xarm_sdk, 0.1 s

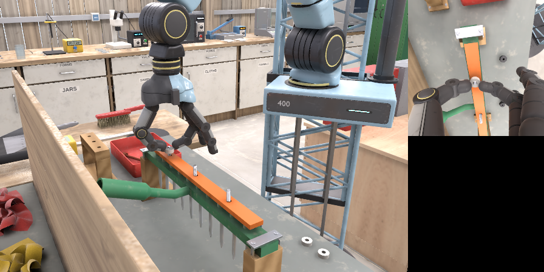R 529 -243 166, 0 0 -100, -71 71 0, 12, tips 0 -21 158, 30 95 176, 0 15 160, -30 95 176. Camera 1210 144 495, -85 -38 -36, -40 92 -1
arm.set_servo_cartesian([529.0, -243.3, 165.8, -179.9, -0.1, -134.9])
arm.set_gripper_position(69)
arm.move_thumb(0.0, -20.7, 158.4)
arm.move_index(30.3, 95.0, 175.8)
arm.move_middle(0.0, 15.1, 160.4)
arm.move_ring(-30.3, 94.9, 176.2)

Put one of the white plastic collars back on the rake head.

arm.set_servo_cartesian([529.1, -243.4, 160.8, -179.9, -0.1, -134.9])
arm.set_gripper_position(0)
arm.move_thumb(0.0, -15.9, 156.1)
arm.move_index(30.3, 95.2, 175.8)
arm.move_middle(0.0, 7.2, 156.4)
arm.move_ring(-30.3, 95.0, 176.1)
